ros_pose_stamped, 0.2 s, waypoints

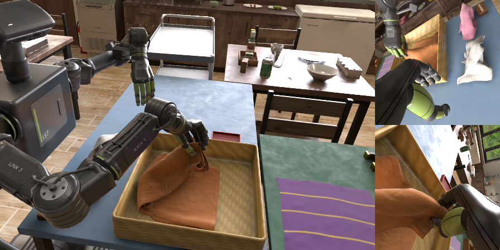R 557 -3 125, 46 -2 -89, 4 100 0, 7, tips 17 39 123, 21 62 126, 4 61 125, -13 56 122, -27 58 109. L 315 219 169, 0 1 -100, -41 91 1, 52, tips 15 -14 124, 21 -80 125, 4 -80 125, -12 -81 122, -28 -83 109. Base. Camera 625 -737 667, -11 85 -52, 99 16 5
right_pose: {position: {x: 0.5568, y: -0.0032, z: 0.1254}, orientation: {x: 0.020, y: 0.971, z: -0.004, w: 0.238}}
right_gripper: {position: 0.0072}
right_thumb: {thumb_x: 0.0171, thumb_y: 0.0389, thumb_z: 0.1228}
right_index: {index_x: 0.0212, index_y: 0.0615, index_z: 0.1256}
right_middle: {middle_x: 0.0039, middle_y: 0.0605, middle_z: 0.1250}
right_ring: {ring_x: -0.0129, ring_y: 0.0560, ring_z: 0.1220}
right_little: {little_x: -0.0271, little_y: 0.0577, little_z: 0.1094}
left_pose: {position: {x: 0.3153, y: 0.2191, z: 0.1693}, orientation: {x: -0.208, y: 0.978, z: 0.003, w: 0.001}}
left_gripper: {position: 0.0516}
left_thumb: {thumb_x: 0.0149, thumb_y: -0.0137, thumb_z: 0.1241}
left_index: {index_x: 0.0211, index_y: -0.0801, index_z: 0.1255}
left_middle: {middle_x: 0.0043, middle_y: -0.0805, middle_z: 0.1252}
left_ring: {ring_x: -0.0122, ring_y: -0.0813, ring_z: 0.1217}
left_little: {little_x: -0.0276, little_y: -0.0830, little_z: 0.1092}
base: {forward: 0.0000, left: 0.0000, turn_left: 0.000}

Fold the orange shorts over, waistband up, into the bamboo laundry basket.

right_pose: {position: {x: 0.5743, y: -0.0033, z: 0.1096}, orientation: {x: 0.021, y: 0.974, z: -0.001, w: 0.224}}
right_gripper: {position: 0.0001}
right_thumb: {thumb_x: 0.0169, thumb_y: 0.0538, thumb_z: 0.1168}
right_index: {index_x: 0.0206, index_y: 0.0498, index_z: 0.1216}
right_middle: {middle_x: 0.0044, middle_y: 0.0564, middle_z: 0.1232}
right_ring: {ring_x: -0.0128, ring_y: 0.0555, ring_z: 0.1219}
right_little: {little_x: -0.0270, little_y: 0.0576, little_z: 0.1095}
left_pose: {position: {x: 0.3150, y: 0.2189, z: 0.1694}, orientation: {x: -0.209, y: 0.978, z: 0.003, w: 0.001}}
left_gripper: {position: 0.0515}
left_thumb: {thumb_x: 0.0150, thumb_y: -0.0134, thumb_z: 0.1240}
left_index: {index_x: 0.0211, index_y: -0.0799, index_z: 0.1250}
left_middle: {middle_x: 0.0044, middle_y: -0.0803, middle_z: 0.1252}
left_ring: {ring_x: -0.0122, ring_y: -0.0816, ring_z: 0.1216}
left_little: {little_x: -0.0279, little_y: -0.0833, little_z: 0.1090}
